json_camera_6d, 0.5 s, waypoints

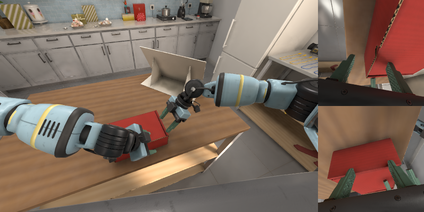R 29 79 545, -53 71 46, 35 68 -65, 70. L -37 151 483, 40 30 86, -34 -83 45, 66. Base. Head -7 46. Camera 535, 0 -70 -72
{"right": {"position": [0.029, 0.079, 0.545], "rotation": [0.775, 0.185, 0.605, 0.347, 0.675, -0.651], "gripper": 0.070}, "left": {"position": [-0.037, 0.151, 0.483], "rotation": [-0.851, 0.474, 0.229, -0.340, -0.827, 0.447], "gripper": 0.066}, "base": [0.000, 0.000, 0.000], "head": [-0.115, 0.804]}

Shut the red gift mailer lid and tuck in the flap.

{"right": {"position": [0.037, 0.033, 0.516], "rotation": [0.794, 0.187, 0.579, 0.300, 0.708, -0.640], "gripper": 0.070}, "left": {"position": [-0.057, 0.112, 0.445], "rotation": [-0.858, 0.449, 0.248, -0.308, -0.838, 0.450], "gripper": 0.066}, "base": [0.000, 0.000, 0.000], "head": [-0.115, 0.803]}
